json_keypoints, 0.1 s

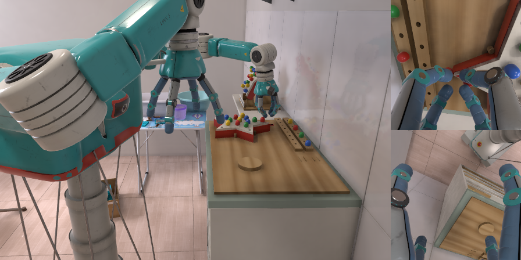R 393 -145 247, 0 0 -100, 1 100 0, 126, tips 0 -73 123, 72 0 123, 0 72 123, -72 0 123. L 498 425 83, 13 4 -99, -45 -89 -10, 17, tips 0 16 121, 15 0 121, 0 -14 121, -15 0 121. Base. Camera 603 -685 436, -31 88 -36, 95 32 -2
{"right": {"points": [393.1, -144.7, 367.3, 392.4, -217.7, 247.3, 393.6, -71.7, 247.3], "thumb": [0.0, -72.6, 123.2], "index": [72.4, 0.0, 123.3], "middle": [0.0, 72.4, 123.3], "ring": [-72.4, 0.0, 123.3]}, "left": {"points": [482.7, 419.5, 201.6, 490.0, 408.3, 81.0, 506.3, 440.8, 84.5], "thumb": [0.0, 15.5, 121.2], "index": [15.0, 0.0, 121.5], "middle": [0.0, -14.4, 121.1], "ring": [-14.9, 0.0, 121.5]}, "base": [0.0, 0.0, 0.000]}

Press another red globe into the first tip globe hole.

{"right": {"points": [394.0, -144.8, 366.9, 393.2, -217.9, 246.9, 394.4, -71.8, 246.9]}, "left": {"points": [527.6, 402.3, 206.1, 533.4, 388.5, 85.1, 552.5, 426.6, 89.3], "thumb": [0.0, 18.5, 123.2], "index": [17.7, 0.0, 122.3], "middle": [0.0, -18.4, 123.1], "ring": [-17.5, 0.0, 122.0]}, "base": [0.1, 0.1, 0.000]}
